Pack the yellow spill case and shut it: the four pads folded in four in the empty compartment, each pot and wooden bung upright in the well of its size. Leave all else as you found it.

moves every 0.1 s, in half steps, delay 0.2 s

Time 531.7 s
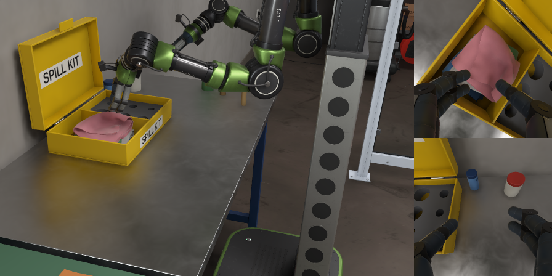C526 R471630696430570514519500598072t500455646i512544647m488544647e595612688 L436641596464593511480481596036t500527646i512474647m488474646e543613584

L508510488482540504500
L506508491487534505500
L505506493489526504500
L503504495494518501500
hold
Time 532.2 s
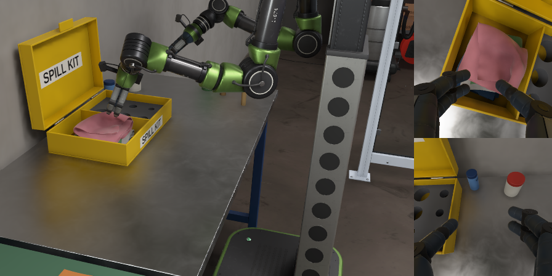C526 R471630696430570514519499598072t500455646i512544647m488544647e595612688 L437644594464593511507491599036t500527646i512474647m488474646e540612583

hold
hold
hold
L502504502499496496500t500504500i500497500m500496500
L500512502498492488500
L497522505496488480500i500497500m500497500
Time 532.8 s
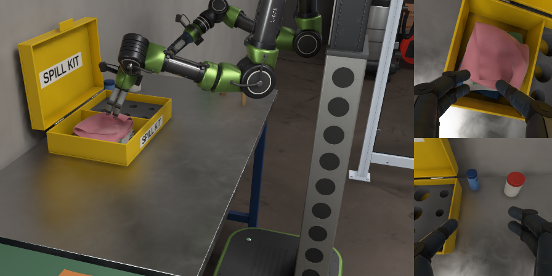C526 R471630696430570514519499598072t500455646i512544647m488544647e595612688 L437644594464593511511493599036t500527646i512474647m488474646e539612583

L495530503495486475500
L493534506494484471500
L493536506495484468500
L493536506495482466500
L493536506495482468500
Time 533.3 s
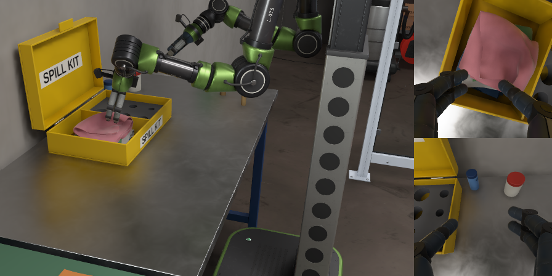C526 R471630696430570514519499598072t500455646i512544647m488544647e595612688 L436651594481598505500495600043t500531646i512471647m488470647e532611583

L495530505494484473500
L496524503496488478500
hold
hold
hold
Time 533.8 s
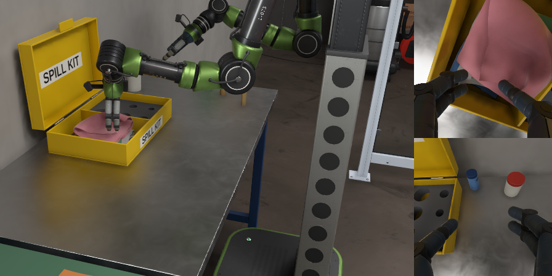C526 R471630696430570514519499598072t500455646i512544647m488544647e595612688 L435657595499600501489499599043t500531646i512470647m488470647e524609583

hold
L504498499504498501500t500495500i500504500m500504500
L506498499511494504500t500494500i500505500m500505500
L508496498520488506500i500505500
L510494498528484506500t500495500i500505500m500505500
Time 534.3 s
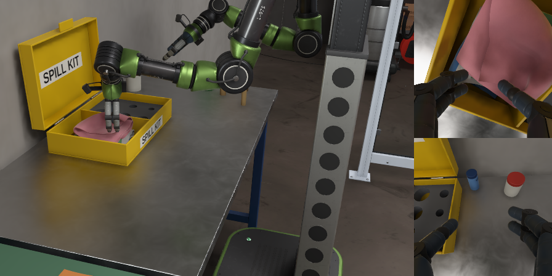C526 R471630696430570514519500598072t500455646i512544647m488544647e595612688 L436657595499600504487496599036t500527646i512474647m488474647e524609583

L512494498532482508500t500496499i500503500m500502500
L512496498533482510500t500490497i500507498m500507498
L510498498533482510500t500499500i500501500m500501500
L508498498533482510500
L508498498535482509500
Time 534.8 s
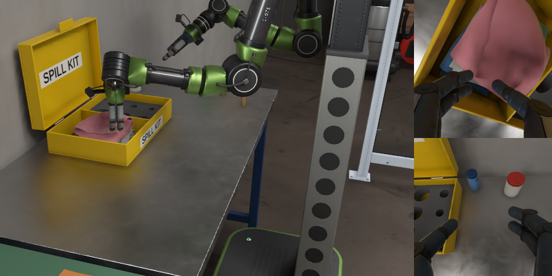C526 R471630696430570514519499598072t500455646i512544647m488544647e595612688 L437656595492597523477476594022t500519644i512480646m488479646e530611581

L508500498532482508500
L506504499530484508500t500501500
L504510499524486507500
L504518499515490505500
L504524499
